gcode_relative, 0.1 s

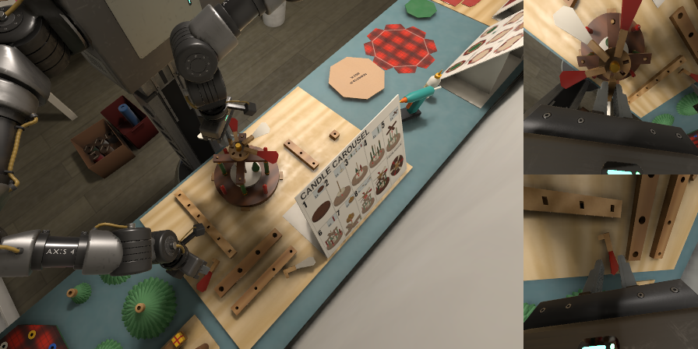R 485 -392 86, 24 5 -97, 95 18 25, 26. L 348 -87 250, 0 0 -100, 39 -92 0, 11. Base. Camera 712 -303 877, -31 28 -91, 77 63 -7

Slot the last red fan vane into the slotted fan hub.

T1 G91 G1 X2.6 Y-0.1 Z-11.1
T2 G91 G1 X0.0 Y-0.2 Z-4.1 A0.0 B0.0 C0.0 S0.0
